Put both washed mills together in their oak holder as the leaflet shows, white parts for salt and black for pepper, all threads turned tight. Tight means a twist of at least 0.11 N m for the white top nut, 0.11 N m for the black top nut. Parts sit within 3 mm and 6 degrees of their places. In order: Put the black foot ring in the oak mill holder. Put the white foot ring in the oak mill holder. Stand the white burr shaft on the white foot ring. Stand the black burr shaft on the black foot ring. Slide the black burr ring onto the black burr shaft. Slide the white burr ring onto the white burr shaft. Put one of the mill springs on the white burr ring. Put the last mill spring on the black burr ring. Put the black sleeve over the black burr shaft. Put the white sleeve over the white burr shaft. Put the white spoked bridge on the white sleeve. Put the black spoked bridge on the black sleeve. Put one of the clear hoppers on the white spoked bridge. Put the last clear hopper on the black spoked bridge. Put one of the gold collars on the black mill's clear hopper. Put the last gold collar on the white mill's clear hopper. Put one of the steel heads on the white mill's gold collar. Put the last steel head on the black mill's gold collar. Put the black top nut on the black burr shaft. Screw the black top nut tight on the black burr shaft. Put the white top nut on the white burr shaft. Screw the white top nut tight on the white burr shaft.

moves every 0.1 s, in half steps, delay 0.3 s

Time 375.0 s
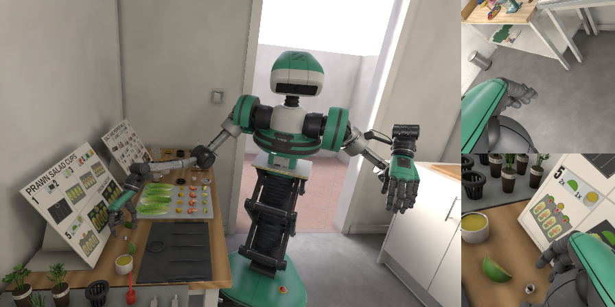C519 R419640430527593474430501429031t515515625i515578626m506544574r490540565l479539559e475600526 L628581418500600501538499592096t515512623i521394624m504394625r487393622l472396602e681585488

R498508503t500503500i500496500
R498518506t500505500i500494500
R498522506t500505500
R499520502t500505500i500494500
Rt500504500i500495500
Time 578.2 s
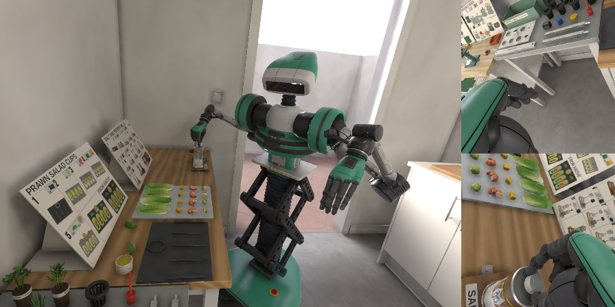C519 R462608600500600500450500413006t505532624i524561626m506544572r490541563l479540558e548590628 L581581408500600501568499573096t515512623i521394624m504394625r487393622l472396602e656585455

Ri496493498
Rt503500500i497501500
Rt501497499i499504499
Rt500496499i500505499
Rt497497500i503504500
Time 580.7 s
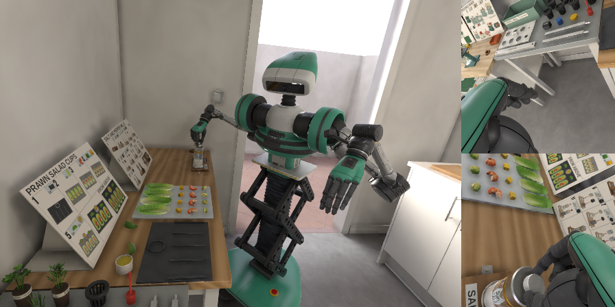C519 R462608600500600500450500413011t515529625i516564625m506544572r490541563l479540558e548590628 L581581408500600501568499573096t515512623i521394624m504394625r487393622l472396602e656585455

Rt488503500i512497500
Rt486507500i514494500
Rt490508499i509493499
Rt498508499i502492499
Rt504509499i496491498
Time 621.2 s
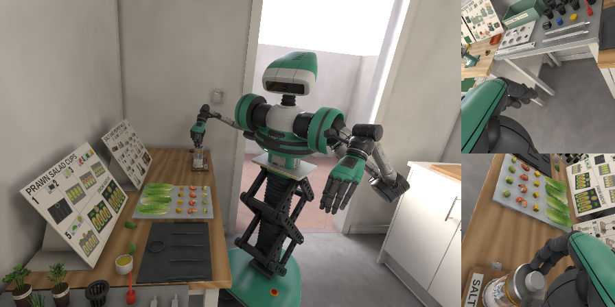C519 R462609601500600500497500400035t515522624i524572626m506573625r490540563l479539557e536587633 L581581408500600501568499573096t515512623i521394624m504394625r487393622l472396602e656585455

R497500500500442500500
Re483476510
R502500501500498500500
hold
R500500500t500504500i500496500m500497500
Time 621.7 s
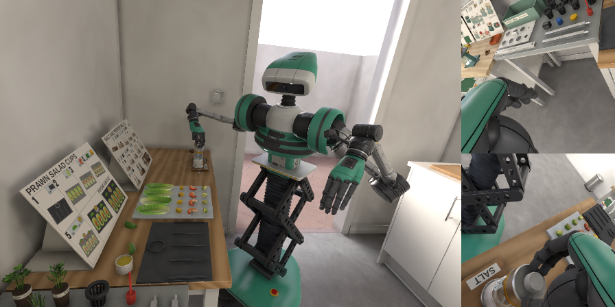C519 R461609601500600499556499417034t515522625i524571626m506572625r490540566l479539559e522578638 L581581408500600501568499573096t515512623i521394624m504394625r487393622l472396602e656585455

R498498499t500509500i500491500m500491500
R498496499503500500500t500507500i500493500m500493500
R500496500t501510497i500495498m500495498r500500499l500501499
Rt502520493i499490496m500492496r500500497l500501498
Rt503530487i498485494m499486493l501500497
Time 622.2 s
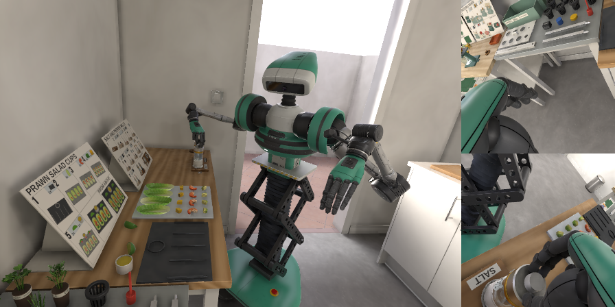C519 R461608601500600500556500417023t515528625i524565626m506566626r490540566l479539559e522578639 L581581408500600501568499573096t515512623i521394624m504394625r487393622l472396602e656585455

Rt503529487i497484494m499485493r500500497l501500497
Rr500500497
Rt503528488i497483494r500500497l500500498
Rr500500497l500500498
Rr500500497l500501498
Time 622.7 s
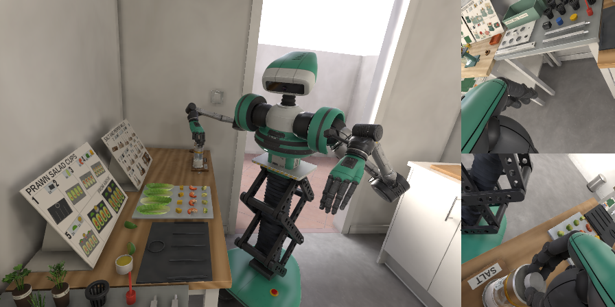C519 R461608601500600501556500417016t515533623i523564625m505564624r490540562l479539556e522578639 L581581408500600501568499573096t515512623i521394624m504394625r487393622l472396602e656585455

hold
Rr500501497l500501498
hold
hold
R501496498r499501499l500501499
hold
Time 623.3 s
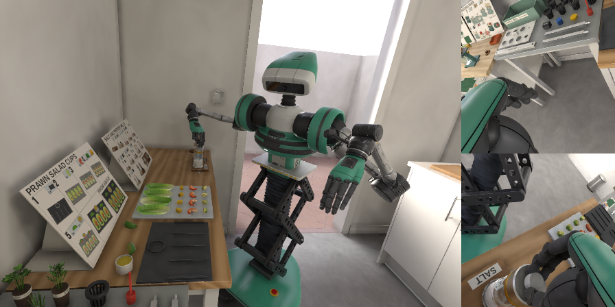C519 R461608601500600501556500417016t515533623i524563625m505564624r490541558l479540552e522578639 L581581408500600501568499573096t515512623i521394624m504394625r487393622l472396602e656585455

hold
Rr500502499
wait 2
R502498501500506500500
R502500501500516500500
R503502500500532500500
R503504500500546500500
R502506501500554500500
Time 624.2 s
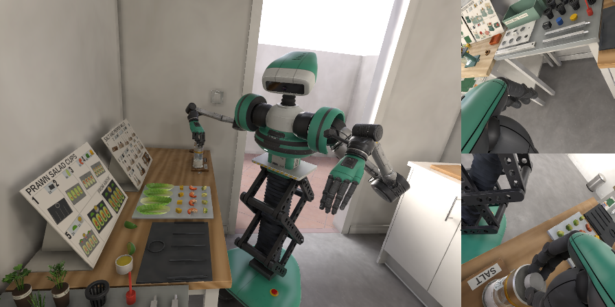C519 R461608601500600501553500415016t515533623i524563625m505564624r490543556l478542551e523578639 L581581408500600501568499573096t515512623i521394624m504394625r487393622l472396602e656585455

R500506500499556502500
R500506500499550502500t509529488i498486495m500484493
R500506500500536500500
R498506499500524500500t513529487
R497506500500520500500
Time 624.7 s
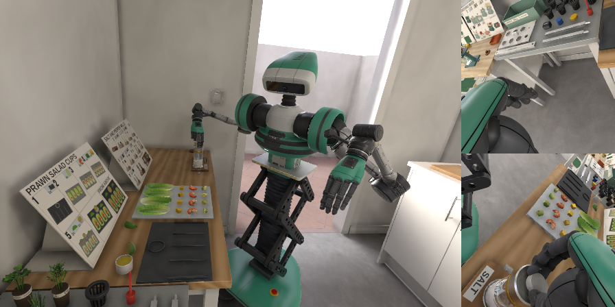C519 R462609601500600500517500402015t509533623i524561624m505565625r490543556l478542551e532582637 L582581408500600501568499573096t515512623i521394624m504394625r487393622l472396602e656585455

R500506500500520500500
R500506500500520500500t515529487i496487495
R500506500501518498500
R500506500501520498500
R498508499500520500500t516529487
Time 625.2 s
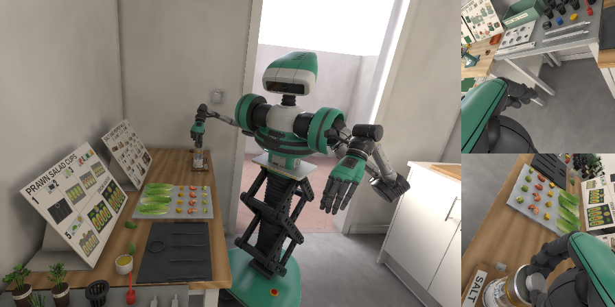C519 R462609601499600500491500400014t508534623i525560624m505565624r490543556l478542551e539585634 L582581408500600501568499573096t515512623i521394624m504394625r487393622l472396602e656585455

R497506500500520500500
R497506500500520500500
R497500500500494500500
hold
hold
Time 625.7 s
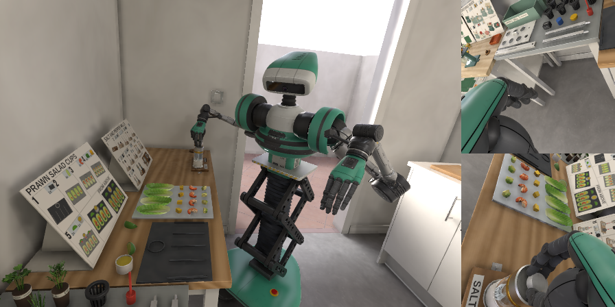C519 R462609601500600500474500403015t514533623i524560624m505565624r490543556l478542551e544586632 L582581408500600501568499573096t515512623i521394624m504394625r487393622l472396602e656585455

Rt506529487
hold
Rt503517494i498493497m501491496
R500500500t501502500i500499500m500499500
Rt500499500i500501500m500501500
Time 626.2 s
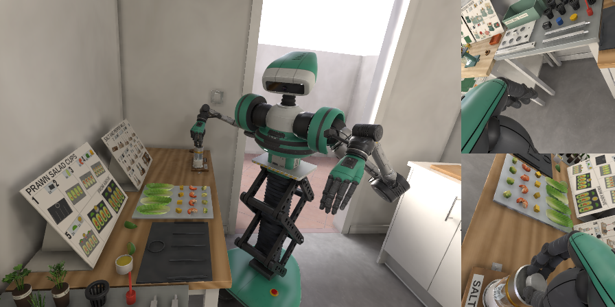C519 R462609601500600500479500402014t518533623i524560624m505564624r490543556l478542551e542586633 L581581408500600501568499573096t515512623i521394624m504394625r487393622l472396602e656585455

Rt501499500i500502500m500501500
R500498500t501499500i500502500m500502500
R500494500t501498500i500503500m500502500
R500492500t500491500i500509501m500508500r500499502l500499502
R500490500t498491500i499509500m501507500r500498506l501497503
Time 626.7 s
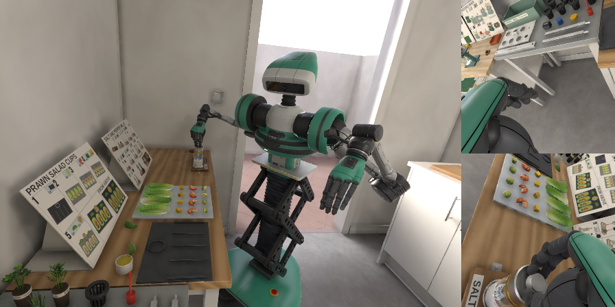C519 R462609601500600500479500402019t517531624i525562624m505566625r490543556l478542551e542586633 L581581408500600501568499573096t515512623i521394624m504394625r487393622l472396602e656585455

R500482500i499506500m501504500r500499504l501498505
R500470500i499502500m501499500r500498506l500499503
R500468500r500499505l500500502
R500482500r500498503l500500502
Rt499500500r500500502
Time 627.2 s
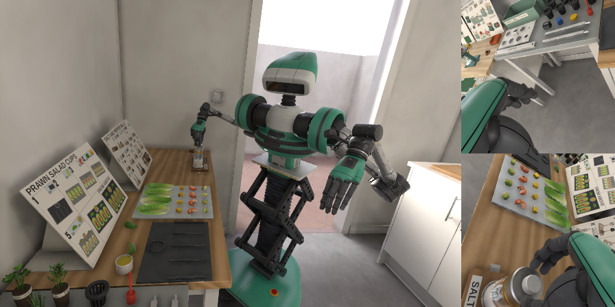C519 R462604601500600500479500402037t516521624i524572625m506573625r490541561l479539555e541585634 L581581408500600501568499573096t515512623i521394624m504394625r487393622l472396602e656585455

Rr500500502l501500502
hold
Rr500500501l500500502
hold
R500502500l500500501
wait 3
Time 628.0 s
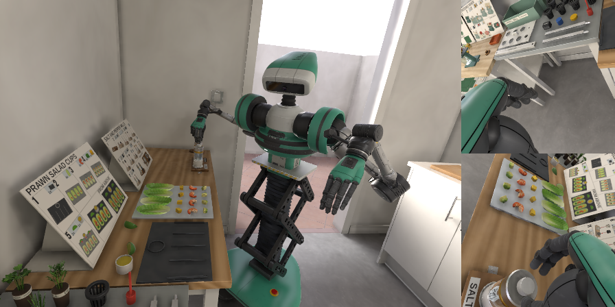C519 R462602601500600500479500402036t515521624i524572625m506572625r490540566l478539559e540584634 L581581408500600501568499573096t515512623i521394624m504394625r487393622l472396602e656585455

R488486489t500494500i500506500m500506500
R475472476t500493500i500507500m500507500
R456464459
R441462445
R434462435e409472514
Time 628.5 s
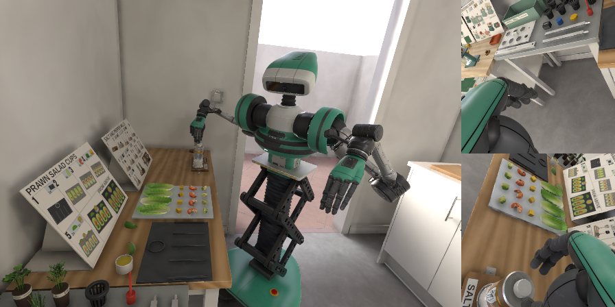C519 R460599599500600500479500402045t515517624i524577625m506577625r490540566l479539559e536583635 L582581408500600501568499573096t515512623i521394624m504394625r487393622l472396602e656585455

R433464432e404482501
R434468435e402494487
R436474439499500502500e411484485
R449488451
R465500466
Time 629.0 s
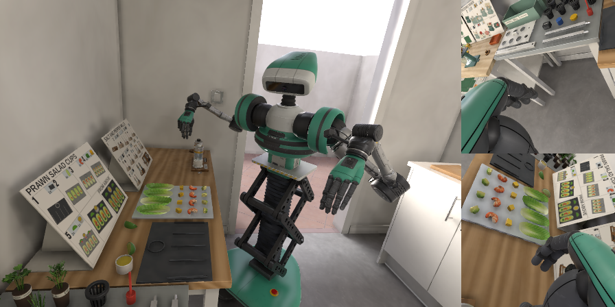C519 R443590582501600501479501402050t515514624i524579625m506579625r490540566l479539559e512579637 L581580408500600501568499573096t515512623i521394624m504394625r487393622l472396602e656585455

R485504484
hold
hold
hold
hold
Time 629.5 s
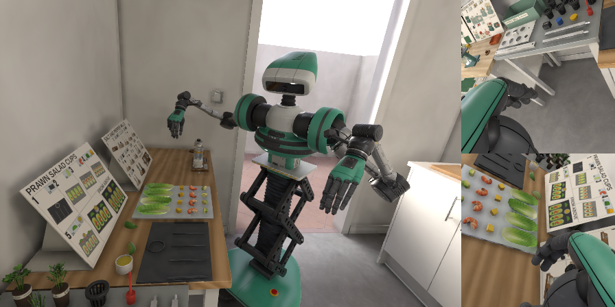C519 R435589574500600500479500402050t515514624i524579625m506579625r490540566l479539559e502576635 L581581408500600501568499573096t515512623i521394624m504394625r487393622l472396602e656585455

hold
hold
hold
hold
hold
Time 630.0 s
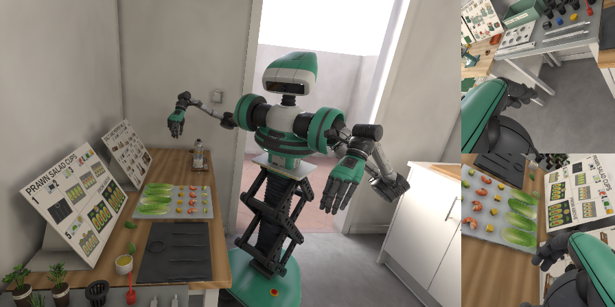C519 R435589574500600500479500402050t515514624i524579625m506579625r490540566l479539559e503576635 L581581408500600501568499573096t515512623i521394624m504394625r487393622l472396602e656585455

hold
hold
hold
hold
hold
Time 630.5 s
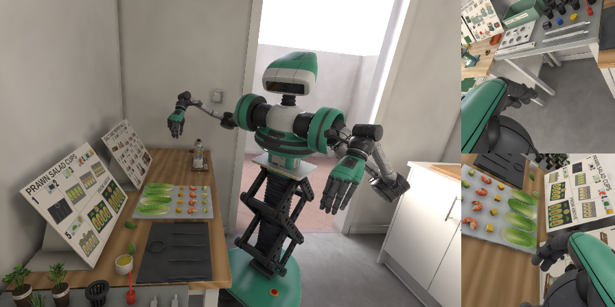C519 R435589574500600500479500402050t515514624i524579625m506579625r490540566l479539559e503576635 L581581408500600501568499573096t515512623i521394624m504394625r487393622l472396602e656585455

done
